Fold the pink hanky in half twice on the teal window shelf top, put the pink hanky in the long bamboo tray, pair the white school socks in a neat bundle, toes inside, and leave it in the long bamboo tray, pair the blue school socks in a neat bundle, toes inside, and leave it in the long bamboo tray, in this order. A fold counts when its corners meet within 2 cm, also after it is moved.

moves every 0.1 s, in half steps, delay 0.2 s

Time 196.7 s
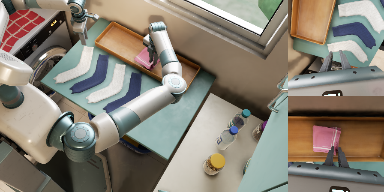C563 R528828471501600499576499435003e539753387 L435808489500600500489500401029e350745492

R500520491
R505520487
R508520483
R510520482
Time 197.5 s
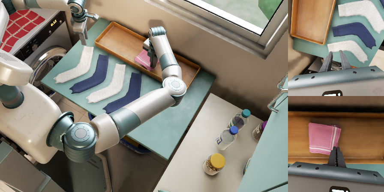C563 R529835468501600499577499436003e540757384 L435808489500600500489500401029e350745492

hold
hold
R502500495
R502494495500500500508
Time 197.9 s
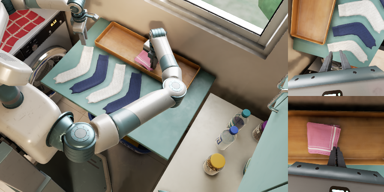C563 R529835468500600500577500436004e540757384 L435808489500600500489500401029e350745492

R503482497
R502468499500500500519
R504456505
R504450509500500500510
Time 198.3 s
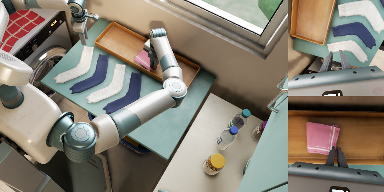C563 R529834468500600500577500436026e540757383 L435808489500600500489500401029e350745492

R504458509
R503468507
hold
L499498498
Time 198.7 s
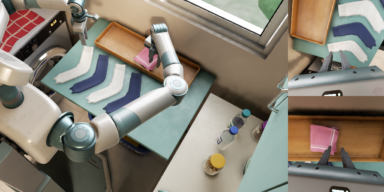C563 R530827469500600500577500436040e540753385 L435808489500600500489500401029e350745492

hold
hold
R502496499502526499503
R503496501502550499506
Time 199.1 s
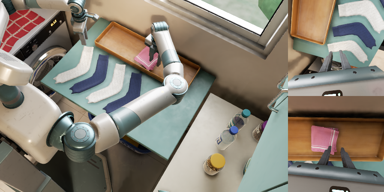C563 R530826470500600500577499436040e540752385 L435808489500600500489500401029e350745492

R505496502502572499500
R505496502503580501503e495512502
R505494502504582500500
R505494502504582500504
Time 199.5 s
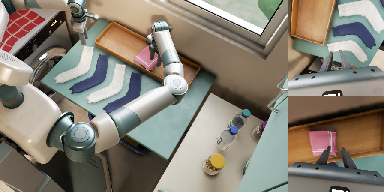C563 R531826470501600500558500419049e540752385 L435808489500600500489500401029e350745492

R504494500504582500500
R504496500503582501500
R505500502503582501500
R505504502503580501504
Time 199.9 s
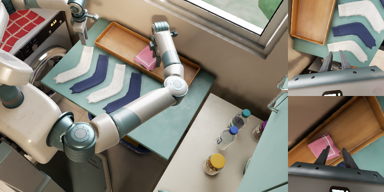C563 R532825471501600502511502401053e540754384 L435808489500600500489500401029e350745492

R503510501502576499500
R503514501502568499500
R500512500502548499500
R500506500502528499500
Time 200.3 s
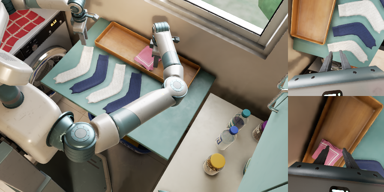C563 R533826471502600503474503404057e540755384 L435808489500600500489500401029e350745492

hold
hold
hold
hold
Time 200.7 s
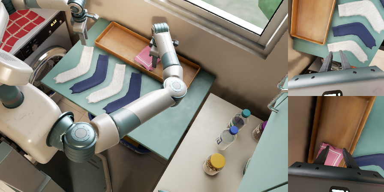C563 R533828472502600503458504409057e540756384 L435808489500600500489500401029e350745492

R499504498
R499512498
R499524498
R501532497
R501536497
R500534496
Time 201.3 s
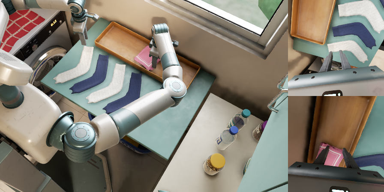C563 R533829472502600503458504409057e539757384 L435808489500600500489500401029e350745492

R498526496
R498518496
hold
hold
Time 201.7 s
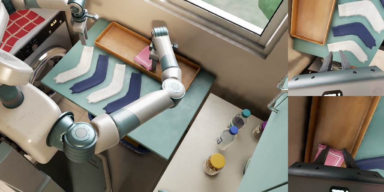C563 R533835471502600503458504409057e539760384 L435808489500600500489500401029e350745492

R499506498
hold
hold
R502504499500504500507
R503504503500508500514
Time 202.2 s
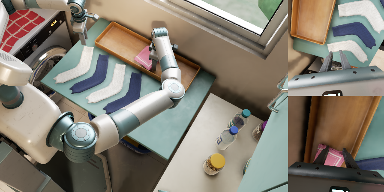C563 R533836472502600503458504409057e538760385 L435808489500600500489500401029e350745492

R506504504500510500500
R506504504500510500500
hold
hold
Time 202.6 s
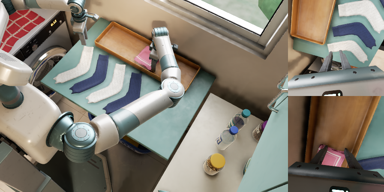C563 R533836472502600503455503411071e538760386 L435808489500600500489500401029e350745492

R502504499
R502504499
hold
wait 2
R501498497
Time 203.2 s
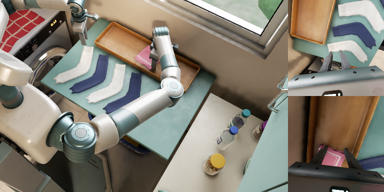C563 R534836473502600503453503412071e537760386 L435808489500600500489500401029e350745492

R501488497
R500472496
R498454496
R498448495
R498452495
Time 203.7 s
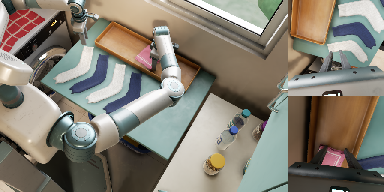C563 R534834473502600503453503412071e538759386 L435808489500600500489500401029e350745492

R498468495
hold
hold
hold
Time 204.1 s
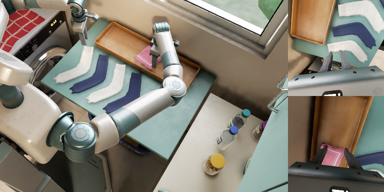C563 R534827472502600503453504412071e539756385 L435808489500600500489500401029e350745492

hold
R496490495500494500497
R492482493498484501490
R487470486496466502500
R479462479495448502494
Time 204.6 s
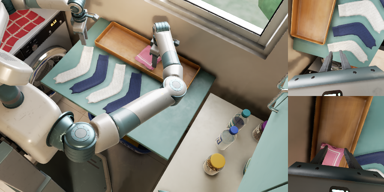C563 R534827472502600503453503412068e539756385 L435808489500600500489500401029e350745492

R471460469495434502500
R462464460496424502495
R458470455496418502500
R454476453498416501496
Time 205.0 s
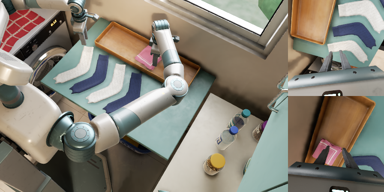C563 R530821469501600501480501402050e542752383 L435808489500600500489500401029e350745492

R454480453498420501500
R458484455498428501500
R467488465498442501500
R475490474498458501500
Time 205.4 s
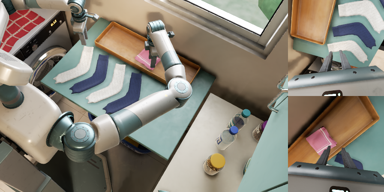C563 R524817462501600500525500403046e545750379 L435808489500600500489500401029e350745492

R486494484500474500500
R491496491
hold
hold
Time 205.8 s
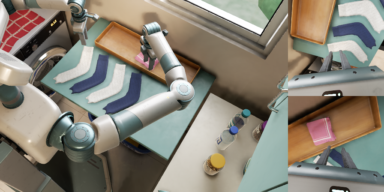C563 R520816458501600500545499411046e546750377 L435808489500600500489500401029e350745492

hold
R490498492500494500500
R477496482500484500500
R452496467500468500500
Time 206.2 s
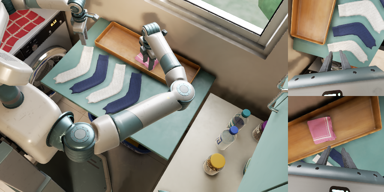C563 R519816458501600500548500412046e546750377 L435808489500600500489500401029e350745492

R433494453500454500500e503510492
R416494441498442501500
R407492434498436501500
R403492430497434499500 L501498497
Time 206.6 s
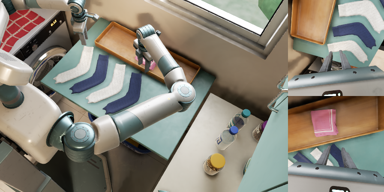C563 R511816452501600500565500424046e547750375 L435808489500600500489500401029e350745492

R400494429497432499497 L506500495
R396496430498432501500 L524504489
R393498434498432501497 L546510479
R388502436498434501500 L576516468e578508498
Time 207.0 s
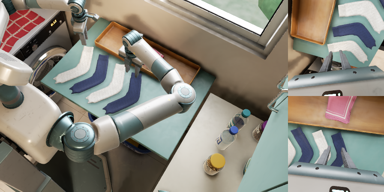C563 R497815443502600500586498449043e547751375 L435808488500600500489500401029e350745492

R385506440498436501500 L600522459500500500497e609512493
R382508441498438501500 L618526451498500501500e621516487
R382510443498438501497 L627528447e635520479
R382512443498440501500 L627530447497500499500e635520472
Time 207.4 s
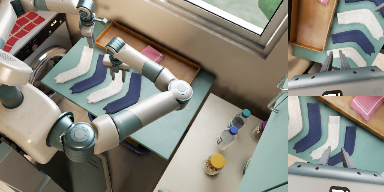C563 R477816432502600500599498487042e543752381 L450811483500600499489499401026e365747492

R385516444500440500500 L624530449
R389526444500444500500 L610534453
R397538448500448500500 L596536459499502498500
R408550452498454501500 L576538468
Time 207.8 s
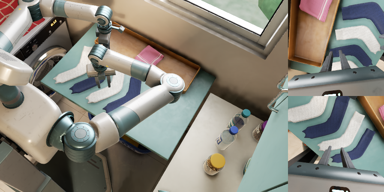C563 R462818425502600500599498516039e538754388 L467816476499600498489498401026e381749488

R419556456498458501500 L557538476
R436552465498468501500 L540532482
R453540473500476500500 L527524488
R473524484
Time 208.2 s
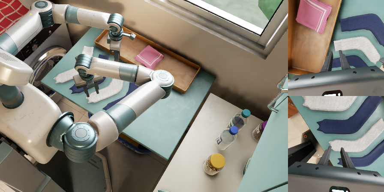C563 R447826418502600500592498540039e528760396 L479822471500600497488497401026e394753483

L506506495
hold
hold
R499498498
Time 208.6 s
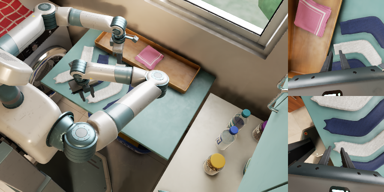C563 R443830415502600501588498547039e524765398 L482825470500600497488497401026e397755481

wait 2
R499500498 L499504498
R499504498 L499510498
R499510498 L497522499
R499516498 L497532499500498500500
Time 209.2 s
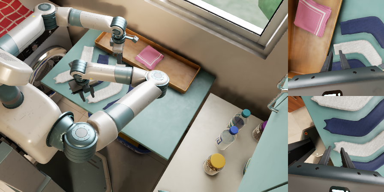C563 R443830415502600501588498547039e524765398 L482825470500600497488497401026e397755481

R499522498 L498542501
R499528498 L498546501
R497532499500498500500 L498546501
R497532499 L497542499
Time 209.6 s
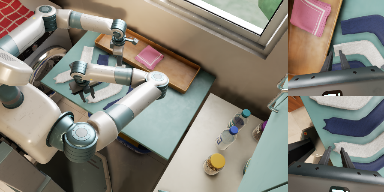C563 R443833415502600501588498547039e524766398 L482830471500600497489497401026e397758481

R498526496 L497532499
R499520498500500500491 L499522498500500500494
R504512500 L499512494
R510510502498500501487 L498506490500500500493
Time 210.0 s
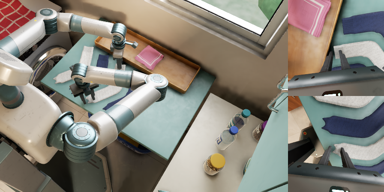C563 R443837415502600501588498548039e524769397 L482837471500600497489497401026e397762480

R513510505 L499506487
R516510506498500501490 L498506486498500501494e502500499
R519512509500500500490 L497506484
R517512508500500500495 L498506486496500500495
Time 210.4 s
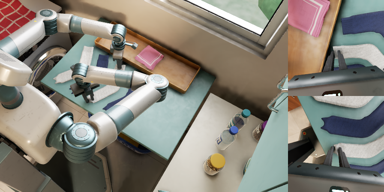C563 R444837416502600501588498548011e525769396 L482837469500600497489497401007e397762479

R515512504500502500495
R510512502
hold
hold
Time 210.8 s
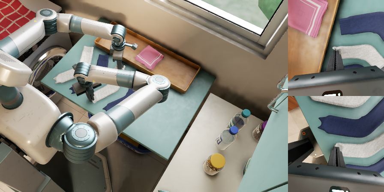C563 R446837417502600501588498548003e526768395 L482837468500600496489496401002e397762480

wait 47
R504500498 L498494496
R504486498 L498480496
R500458500 L495452498
R492430501 L491424500
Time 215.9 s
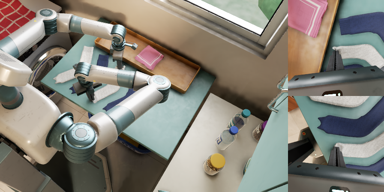C563 R446837417502600501588498547003e527768395 L482837468500600495489495401002e397762480

R481406506 L483404506
R474400511 L474400510
R473414512 L473414512
R476434511 L474434511
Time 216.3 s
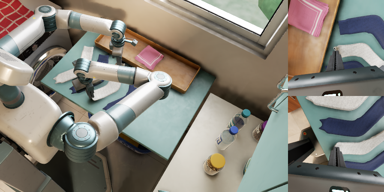C563 R446827418502600501588498547003e526760399 L480826468500600495489495401002e395755482

R484460507 L484460507
hold
hold
hold
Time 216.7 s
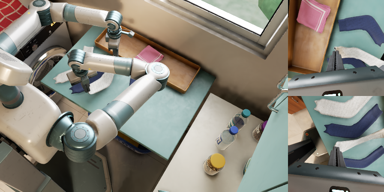C563 R442817420502600501588498547003e523755402 L477817470500600495489495401002e392752484

hold
hold
hold
hold
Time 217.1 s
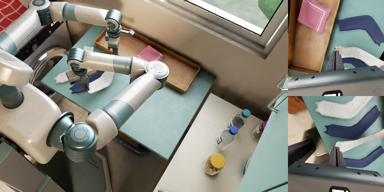C563 R442816420502600501588498547003e523754403 L477816470500600495489495401002e392751484

R499502498 L498500496
hold
hold
hold
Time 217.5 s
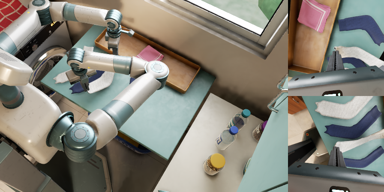C563 R442816420502600501588498547003e523754403 L477816470500600495489495401002e392751484

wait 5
R485498507 L485498507
R470500516500498500500 L469498518e476494511
R441500535 L439500536
R416500551 L413500555502498499500
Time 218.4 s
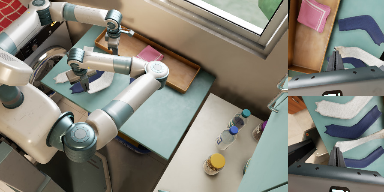C563 R441817421502600501588498547003e521755404 L476816471500600495489495401002e391751485

R394500566500498500500 L392500566
R383502570 L380502574503498501500
R381510571 L379508572
R387520566 L385518567501498502500e390502514
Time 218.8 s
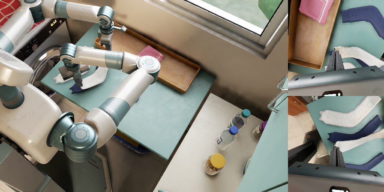C563 R431817427502600500588498548003e512755411 L465816478501600496490496401002e380751488

R403534557 L399534559
R417548549 L415548549
R436558538503498501500e433540513 L432558539
R448564530 L446562531503500501500
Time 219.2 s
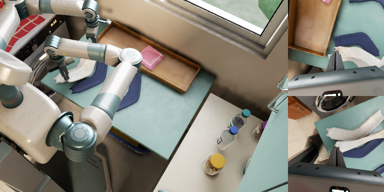C563 R411821439503600500587498549003e490756421 L445820490500600496490496401002e359752491

R462562522 L460562523
R472556517 L469554518
R481542511 L479542512
R487530506501500502531 L485528507500500500524
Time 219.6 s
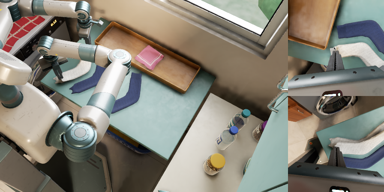C563 R403829444502600500587498549003e483761422 L437828495500600497490497401002e353755491

L492516501
R498508501 L497508499
hold
hold
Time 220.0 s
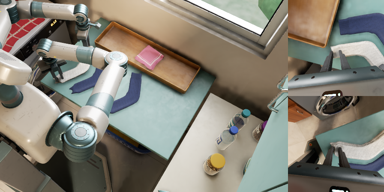C563 R401835446502600500587498549034e480765421 L434834497500600497490497401026e350758490

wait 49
R500496496 L501496497
hold
hold
hold
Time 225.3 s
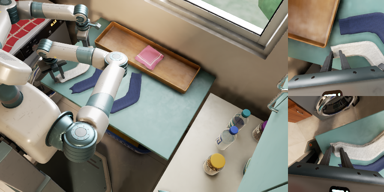C563 R401836446502600500587498549034e480765421 L434835497500600497490497401026e350758490

R498492496501500497505 L499482498
R495486494503500497514 L497466499
R489476490504500494500 L491442509
R488470488506500493503 L483426521500500500504
R488472488504500494500 L472420545
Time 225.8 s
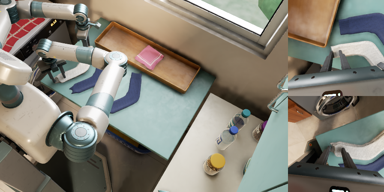C563 R400835446503600501587497549048e480764422 L434833497500600497490497401026e350757490

R491478491502500495500 L462426572500500500504
L456438592e478460505
R498492496 L456448601e482464504
L462460587
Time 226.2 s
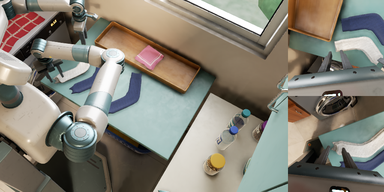C563 R398831444506600503587493549051e477761423 L430822503500600497490497401034e347751491

L472470565
L484482538
hold
hold
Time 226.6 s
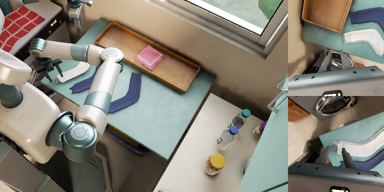C563 R398830444507600503587493549051e476761424 L424815519500600496490496401034e344746492

hold
hold
R499516498
R499534498
R498548496
